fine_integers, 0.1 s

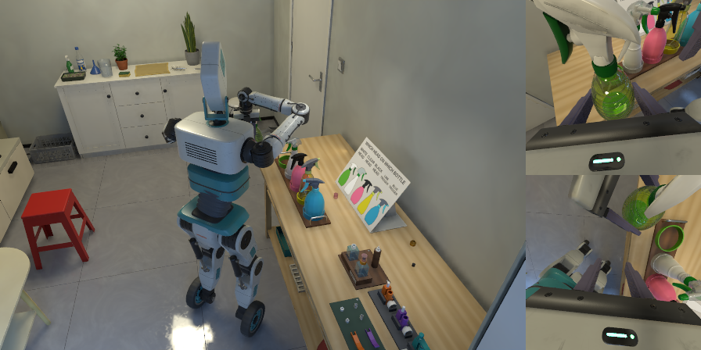R 342 21 239, 0 -1 -100, 61 -79 1, 56. L 483 47 167, 26 -76 -60, -95 -33 0, 85. Base. Camera -1144 -939 1239, 71 42 -57, 50 -87 -2
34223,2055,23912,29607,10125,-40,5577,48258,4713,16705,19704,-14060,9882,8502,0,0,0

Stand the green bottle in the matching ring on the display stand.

34230,2042,23905,29621,10129,-50,5577,50888,1083,16929,18444,-15269,9323,7999,-18,-7,1
